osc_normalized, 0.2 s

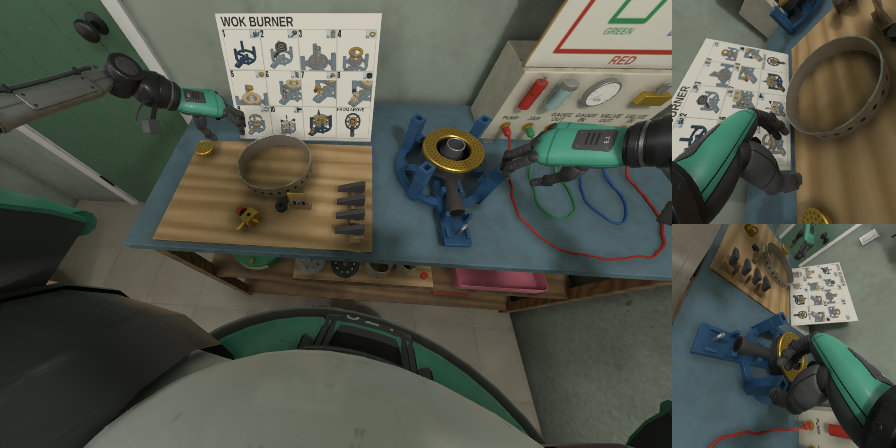R 466 -257 163, 31 -3 -95, 24 97 5, 34, tips 15 22 124, 23 70 125, 7 71 125, -10 40 66, -21 39 60. L 521 440 92, 23 8 -97, -54 84 -6, 60, tips 15 -9 124, 23 -84 126, 7 -84 125, -10 -40 66, -21 -39 60. Base. Head 14 57. Camera 104 17 512, 45 13 -88, 24 -97 -2

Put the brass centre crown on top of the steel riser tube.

[0.000, 0.000, 0.000, 0.000, 0.000, 0.000, 0.30, 0.000, 0.000, 0.000, 0.000, 0.000, 0.000, 0.000, 0.000, 0.000, 0.000, 0.000, 0.000, 0.000, 0.000, 0.000, -0.039, 0.282, -0.056, 0.007, 0.059, 0.087, -0.25, 0.000, 0.000, 0.000, 0.000, 0.000, 0.000, 0.000, 0.000, 0.000, 0.000, 0.000, 0.000, 0.000, 0.000, 0.000, 0.000, 0.000, 0.000, 0.000, 0.000]
